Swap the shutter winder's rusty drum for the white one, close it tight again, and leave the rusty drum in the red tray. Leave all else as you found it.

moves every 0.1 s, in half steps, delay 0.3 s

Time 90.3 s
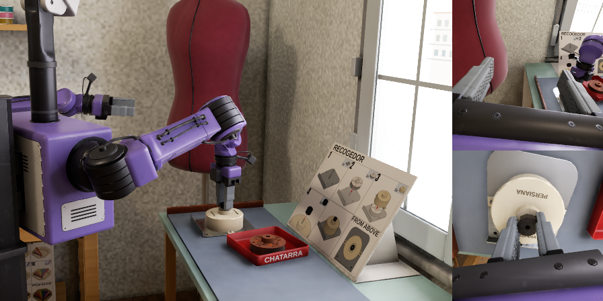C512 R502630651500600500549500413027e496548572 L428562704599507513512512401094e295567667

R499502498500658500500
R499502498500660500500e493488504
R499502498500660500500
R499502498500652500500
R499502498500612500500
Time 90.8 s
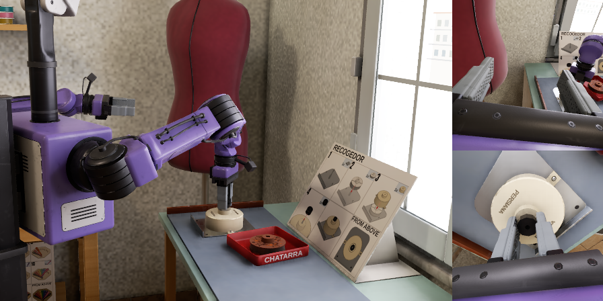C512 R502630651500600500450500413027e495548572 L428562704599507513512512401094e295567667

R500502500500566500500
hold
hold
hold
hold
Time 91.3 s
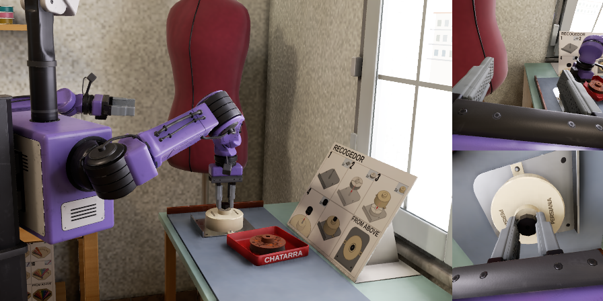C512 R502630651500600500401500483027e494546573 L428562704599507513512512401094e295566667

R500502500500500500510
hold
hold
hold
R500500500500492500500
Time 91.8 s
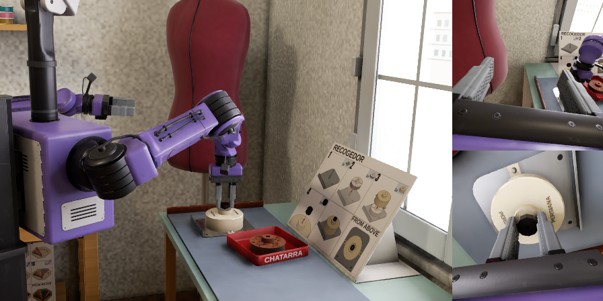C512 R502630651500600500401500488037e494546573 L428562704599507513512512401094e295566667

R500500500500456500500
R500500500500414500500
R500500500500378500500
R499498498500360500500
R499500498500354500500
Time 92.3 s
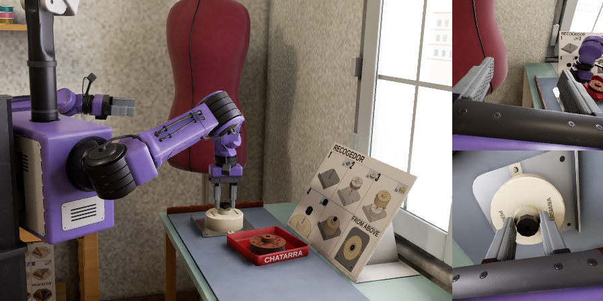C512 R502631651500600500402500478037e494546573 L428562704599507513512512401094e295566667

R500500500500352500500
R500500500500352500500
R500498500500352500500
R500498500500352500500
R500500500500352500500
